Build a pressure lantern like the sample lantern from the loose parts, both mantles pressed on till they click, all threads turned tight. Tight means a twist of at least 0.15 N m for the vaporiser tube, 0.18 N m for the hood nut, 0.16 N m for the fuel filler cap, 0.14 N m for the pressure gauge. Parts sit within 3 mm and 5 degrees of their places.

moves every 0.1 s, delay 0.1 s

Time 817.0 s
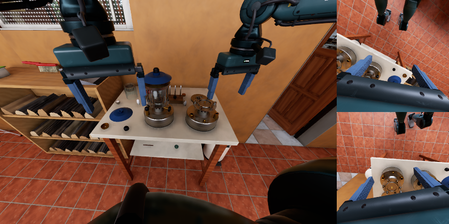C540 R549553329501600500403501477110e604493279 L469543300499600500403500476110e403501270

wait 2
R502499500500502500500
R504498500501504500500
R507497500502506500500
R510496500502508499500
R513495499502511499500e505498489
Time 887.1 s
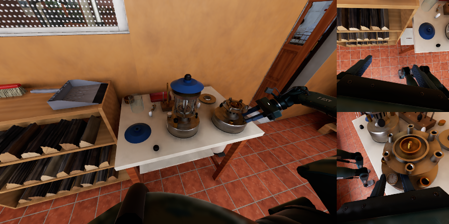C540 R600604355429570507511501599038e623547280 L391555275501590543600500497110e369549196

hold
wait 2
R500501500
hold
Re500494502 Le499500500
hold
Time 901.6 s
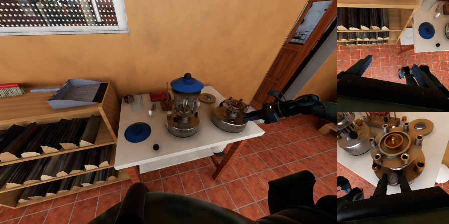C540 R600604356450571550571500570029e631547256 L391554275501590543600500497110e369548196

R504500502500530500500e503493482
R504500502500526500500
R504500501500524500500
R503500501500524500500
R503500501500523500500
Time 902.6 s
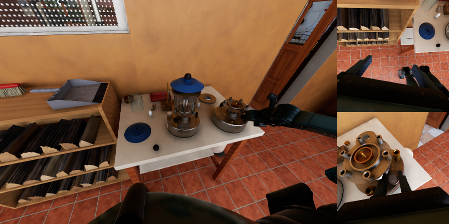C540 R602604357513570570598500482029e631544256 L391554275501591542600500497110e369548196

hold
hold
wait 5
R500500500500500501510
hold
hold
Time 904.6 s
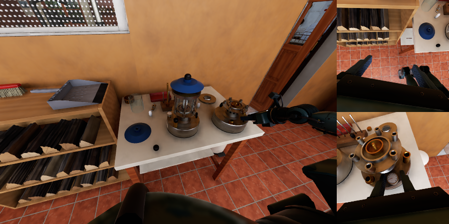C540 R601604357472571565592501539039e632541252 L391554275501590543600500497110e369549196

R498500499500475500500
R497500499500470500500
R496500498501464500500
R496499498501461500500
R497499498501460500500
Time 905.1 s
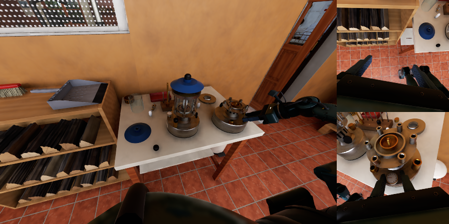C540 R600604356442571540558501582039e630543264 L391554275501590543600500497110e369549196

R497500498500460500500
R498501497500464500500
R499501497500477500500
R500500498500491500500
hold
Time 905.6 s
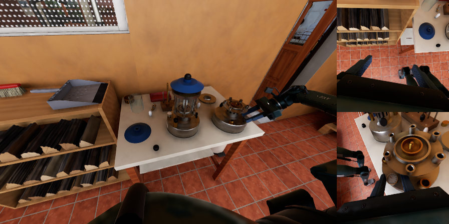C540 R599604355429570503504501600039e622545283 L391554275501591542600500497110e369549196

hold
hold
hold
R500500500500500500479
hold
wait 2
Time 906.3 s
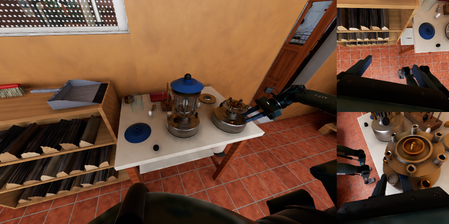C540 R599604354429570502504501600029e622545283 L391554275501590543600500497110e369549196

hold
hold
R501500502500509500500
R501501504500525500500
R502501504500536499500
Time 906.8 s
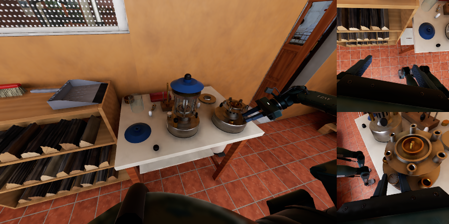C540 R599604355430570513519501598028e625545277 L391554275501590543600500497110e369549196

R503501504500539499500
R503501504500540500500
R504501503499540500500e509498462
R504501503500536500500
R504501502500528500500
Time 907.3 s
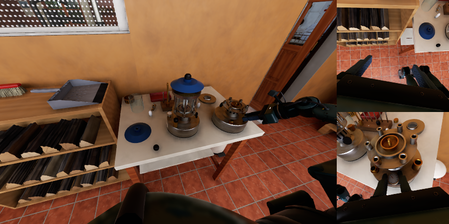C540 R600603356456571555579500562028e632542255 L391554275501590543600500497110e369548196

R503501502500523500500e500489491
R503501501500522500500
R503501501500521500500
R502501501500520500500
R502502501500519500500
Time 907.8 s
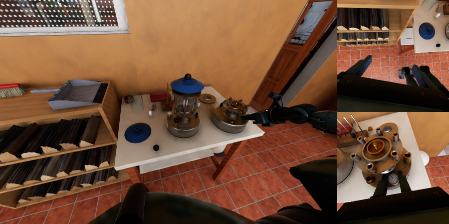C540 R601604357481571568597500526028e632538252 L391554275501590543600500497110e369549196

R502502500500519500500
R502502500499524501500
R502503500499529501500
R502502500500526500500
R501502500500514501500
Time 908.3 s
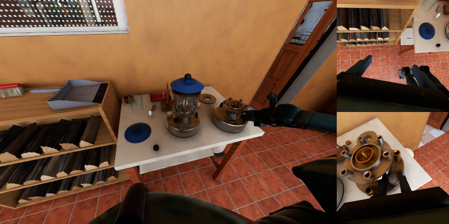C540 R602604357513570570598500482028e631541257 L391554275501591542600500497110e369549196

hold
hold
R500502500500500500510
hold
hold
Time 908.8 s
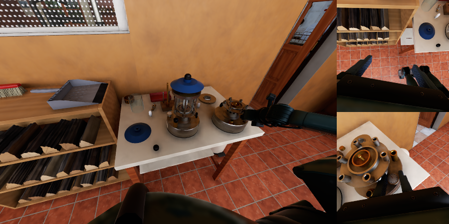C540 R602604357515570570598500479038e631541258 L391554275501591542600500497110e369549196

hold
R499500500500499501500
R499500500499487501500
R498500500499474500500
R499499500500472500500e500486487
R499498500501477500500
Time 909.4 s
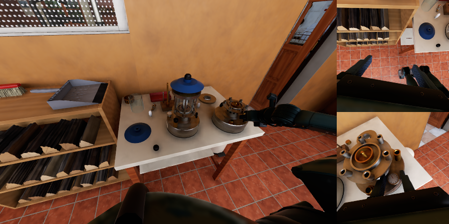C540 R601604357497571570600501503038e631538253 L391554275501590543600500497110e369549196

R498499500500481499500e499487499
R499498501500483500500
R499501500500483500500
R499500500501482500500
R498500499500481500500
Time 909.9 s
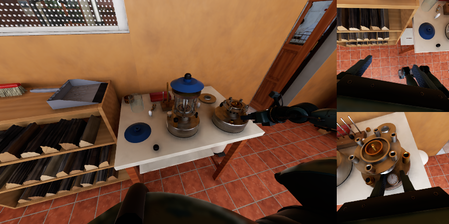C540 R601603357474571566593501536038e631534254 L391554275501591543600500497110e369548196

R497500499500480500500
R497500499500479500500
R498500499500473500500
R498500498501465500500
R497500498501461500500
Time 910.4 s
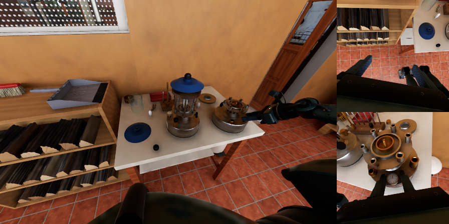C540 R600603356449571549570501572038e630540260 L391554275501590543600500497110e369548196

R497500497501461500500
R497501497500461500500
R498501497500462500500
R499501497500475500500
hold
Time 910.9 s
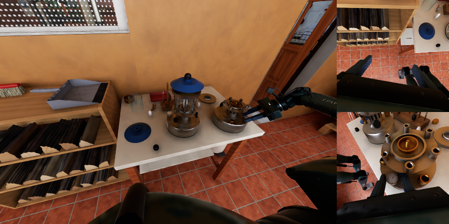C540 R599603355429570505508500600038e622549281 L391554275501591542600500497110e369548196

R501500499500498499500
hold
hold
hold
hold
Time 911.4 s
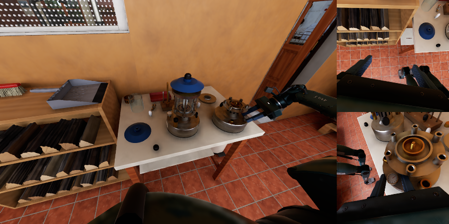C540 R599603355429570502503500600038e622549282 L391554275501591543600500497110e369548196

R500500499500501500479
hold
hold
R500500501500500500500
hold
hold
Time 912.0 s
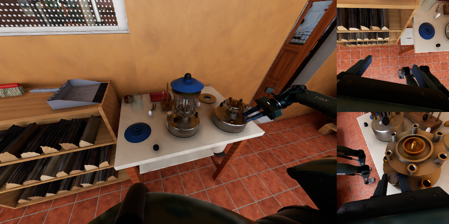C540 R599603354429570503504500600029e622549281 L391554275501591543600500497110e369548196

R500500502500506500500
R501500503500520500500
R501500504500532500500
R502500504500536500500
R502500504499535500500
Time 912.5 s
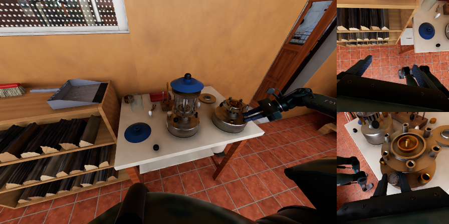C540 R599604355433570525536500593029e629544268 L391554275501590543600500497110e369548196

R503500504499535500500
R503500503499534500500
R503500503500532500500
R503500503500529500500
R502499502500518500500
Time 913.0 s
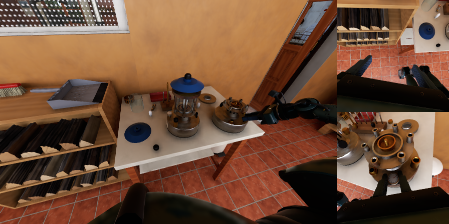C540 R600604356460571559583500556029e631535255 L391554275501590543600500497110e369548196

hold
hold
hold
R500499501500500500510
hold
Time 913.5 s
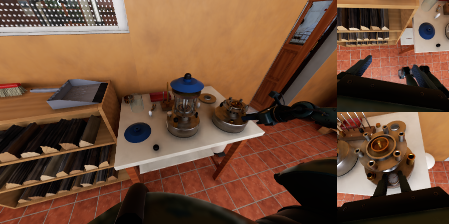C540 R600604356467571562589500546029e631534254 L391554275501591542600500497110e369548196

hold
hold
R500501500500499500500
R500501500500490500500
R500501499500479500500
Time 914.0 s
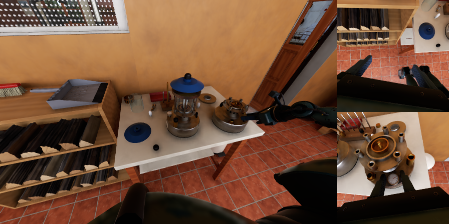C540 R600604356466571562588500548039e631535255 L391554275501591543600500497110e369548196

R498500499500471500500
R497500498500467500500
R497500498500465500500
R498500498501465500500
R498500498501464500500
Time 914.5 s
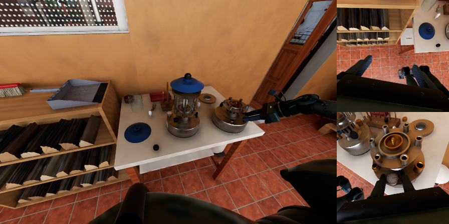C540 R600603356438571534548501588039e629544267 L391554275501590543600500497110e369548196

R498501497500464500500
R499501497499471500500
R499501498499485500500
hold
hold
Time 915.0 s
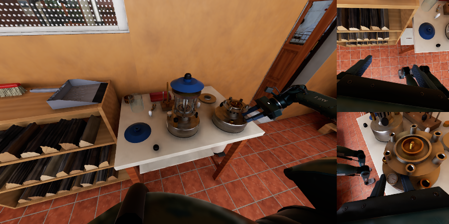C540 R599603355429570502504501600039e622550282 L391554275501591542600500497110e369548196

hold
R501501500500500499479
hold
R500500499
hold
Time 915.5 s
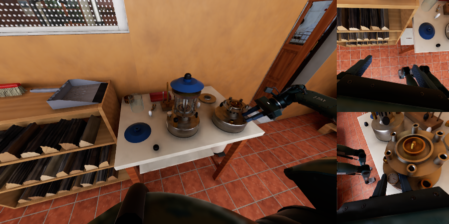C540 R599603355429571502503501600029e622550282 L391554275501590543600500497110e369548196

R500500502500509500500
R501500504501526500500
R502499505501539500500
R502499505500544500500
R503499504499543500500
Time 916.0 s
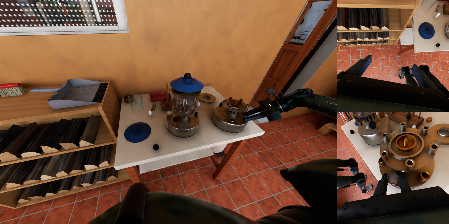C540 R599604356436570530543500590029e629542265 L391554275501590543600500497110e369548196

R504500504499540500500
R504499503500535500500
R502499502500522500500
hold
hold
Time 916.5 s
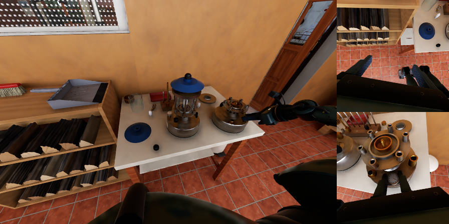C540 R600604356462571560585500553029e631534255 L391554275501591542600500497110e369548196

hold
R501499501500501501510
hold
R500499501
hold
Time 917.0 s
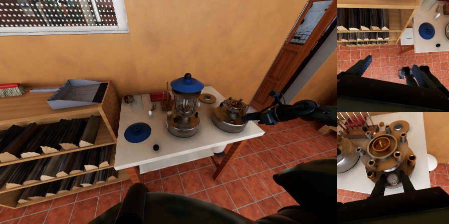C540 R601603357462571560585501552039e631534255 L391554275501591543600500497110e369548196

R499501499500493500500
R499501499500480499500
R499500499500469500500
R497500498500462500500
R497500497501458500500
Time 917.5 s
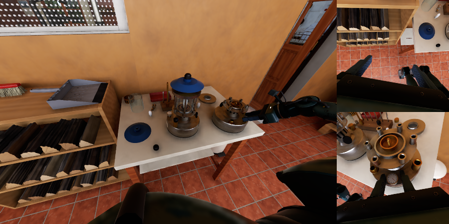C540 R600603356442571540558501582039e630541262 L391554275501590543600500497110e369548196

R498501497501456500500
R498501497500457500500e477524552
R498501497499472500500
hold
hold
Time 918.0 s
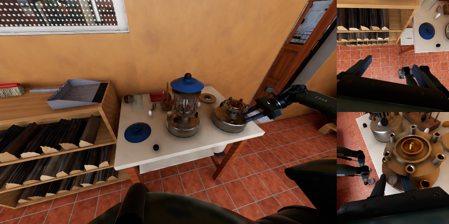C540 R599603355429570503504501600039e622550281 L391554275501591542600500497110e369548196

R501500500500500500500
hold
hold
R499500500500500500479
hold
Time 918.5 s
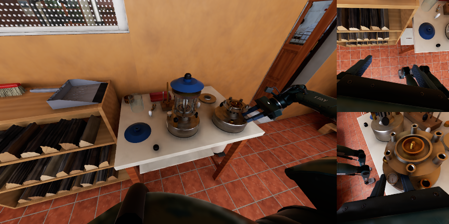C540 R599603355429570502504501600037e622550282 L391554275501591543600500497110e369548196

hold
hold
R501500502500502500500
R501500503500513499500
R501500504500527499500
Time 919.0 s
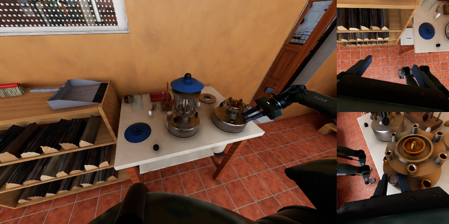C540 R599603355429570507511501599028e624549279 L391554275501590543600500497110e369548196

R502500504500535500500
R502500504500536500500
R503500504500535500500
R503500504500535499500
R503500503499533499500
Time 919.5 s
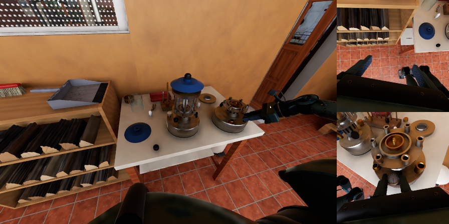C540 R600604356448571548569500573028e631539259 L391554275501590543600500497110e369548196

R504500502500531500500
R502499502501523501500
R501499501501511501500
R500499501500503500500
hold
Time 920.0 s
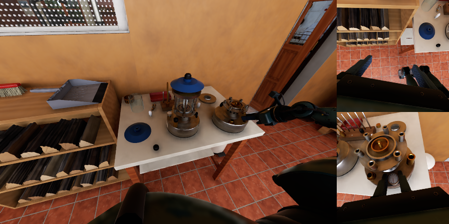C540 R600603356467571563589500546028e631533255 L391554275501591542600500497110e369548196

hold
hold
R500499501500500500510
hold
hold
hold
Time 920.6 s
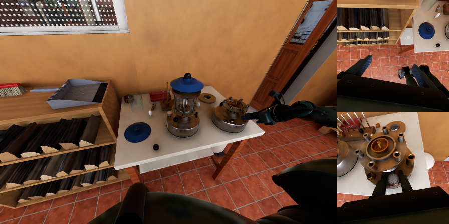C540 R600603357467571563589500546038e631533255 L391554275501591543600500497110e369548196

R501501499500493500500
R500501499500482500500
R498501499500473500500
R497501498500468500500
R497500498500465500500
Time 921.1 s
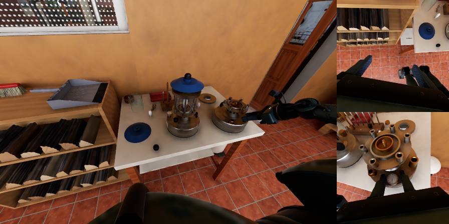C540 R600604356450571550572501570038e630539260 L391554275501591543600500497110e369548196

R498499498501465500500
R498500497500465500500
R498501497500465500500
R498502497500468500500
R499501498500480500500
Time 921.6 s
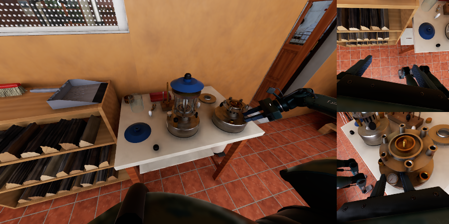C540 R599603355430570511516500599038e623550279 L391554275501590543600500497110e369548196

hold
hold
hold
R500501500500500500479
hold
